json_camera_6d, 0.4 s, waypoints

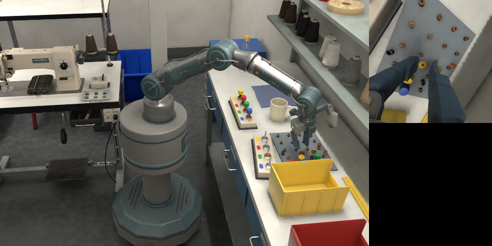R 505 82 1601, 16 69 71, 94 -33 11, 27. Camera 1025, 0 -83 -56
{"arm": {"position": [0.505, 0.082, 1.601], "rotation": [-0.306, -0.644, 0.701, 0.938, -0.331, 0.105], "gripper": 0.027}}

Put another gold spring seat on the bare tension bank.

{"arm": {"position": [0.505, 0.114, 1.624], "rotation": [-0.313, -0.644, 0.698, 0.934, -0.340, 0.106], "gripper": 0.027}}
